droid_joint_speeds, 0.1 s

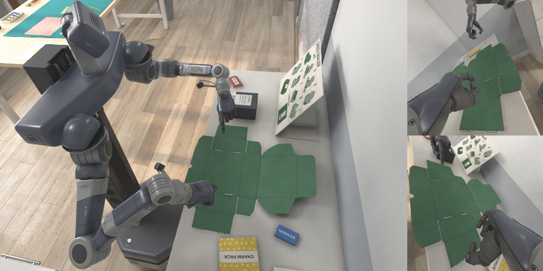R joints 75 55 -72 119 70 -82 -8, 414 -210 114, 1 2 -100, 76 65 2, 22, tips 17 21 106, 17 73 108, 6 44 75, -10 40 66, -21 39 60. L joints 82 57 -85 99 103 -71 -62, 420 218 60, 8 -24 -97, -32 91 -26, 0, tips 32 -78 95, 29 -109 121, 6 -41 64, -10 -37 59, -22 -37 55. Torso joints 519. Base. Camera 592 -654 973, -20 64 -74, 97 21 -8

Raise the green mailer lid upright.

[-0.87, 0.27, 0.10, -0.66, -0.42, 0.15, 0.64, 0.78, 0.000, 0.000, 0.000, 0.000, 0.000, 0.000, 0.000, 0.000, 0.000, 0.000, 0.000, 0.000, 0.000, 0.000, 0.000, 0.14, -0.38, -0.38, 0.36, -0.30, 0.40, 0.20, 1.00, 0.000, 0.000, 0.000, 0.000, 0.000, 0.000, 0.000, 0.000, 0.000, 0.000, 0.000, 0.000, 0.000, 0.000, 0.000, 0.003, 0.000, 0.000, 0.00]
